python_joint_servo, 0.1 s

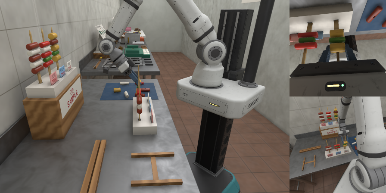R joints 41 34 114 -1 72 -1, 316 -227 146, -49 41 -77, -64 -77 -1, 41. Torso joints 532. Base. Camera 908 454 451, -63 -67 -39, -73 68 1
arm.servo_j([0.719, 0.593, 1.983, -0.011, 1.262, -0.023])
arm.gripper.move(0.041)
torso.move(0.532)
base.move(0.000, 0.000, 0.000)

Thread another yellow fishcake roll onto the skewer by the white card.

arm.gripper.move(0.056)
